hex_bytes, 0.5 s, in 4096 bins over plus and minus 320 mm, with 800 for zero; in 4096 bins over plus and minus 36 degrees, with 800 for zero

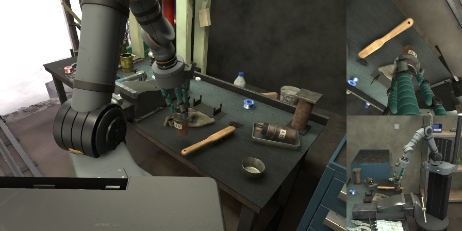R 24 441 719, 22 95 22, -67 31 -67, 50. Base. Camera 599, -1 54 84, 100 1 0

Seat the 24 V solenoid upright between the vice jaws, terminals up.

6867905A085879C652AE1800800800
